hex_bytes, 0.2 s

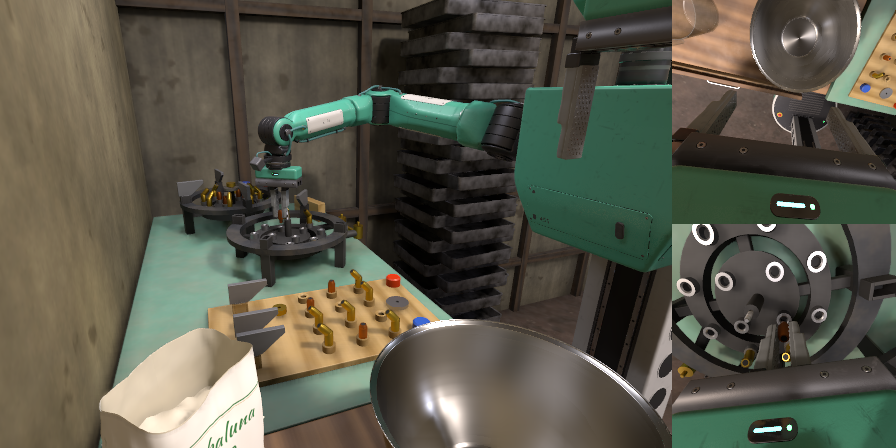R -147 296 973, 0 100 0, -97 0 23, 13. L 227 43 282, 0 100 0, -40 0 92, 110. Base. Camera 420, 0 32 95, 100 0 0

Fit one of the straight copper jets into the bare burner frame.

7F480585D800800800FFF800800800800800800000800800800
